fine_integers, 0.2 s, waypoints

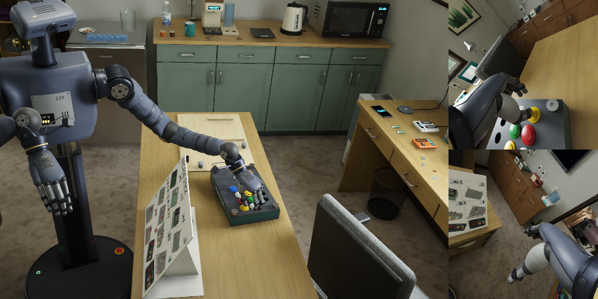R 498 -36 353, 1 0 -100, 97 26 1, 96, tips 15 -12 123, 21 106 124, 4 106 125, -13 107 122, -28 104 102. L 445 616 82, 18 8 -98, -90 -39 -19, 35, tips 15 -22 124, 23 -72 126, 6 -72 125, -10 -40 66, -21 -40 59. Base. Camera 1470 -32 1130, -74 38 -55, 41 91 7
49760,-3637,35275,19094,24911,85,9600,1495,-1206,12306,2111,10565,12424,395,10633,12532,-1254,10668,12163,-2814,10436,10223,44533,61635,8189,-24862,16330,-1622,3529,1470,-2196,12408,2345,-7226,12553,590,-7225,12546,-1006,-3986,6599,-2107,-3956,5885,0,0,0

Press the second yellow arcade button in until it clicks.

49950,-3387,35224,19096,24912,39,9600,1492,-1200,12307,2112,10562,12425,393,10631,12533,-1256,10666,12164,-2815,10434,10224,42280,63421,8622,-24925,16352,-1581,4271,1564,-1746,12524,2344,-7330,12552,590,-7525,12546,-1020,-4070,6574,-2090,-3908,5939,5,1,-8
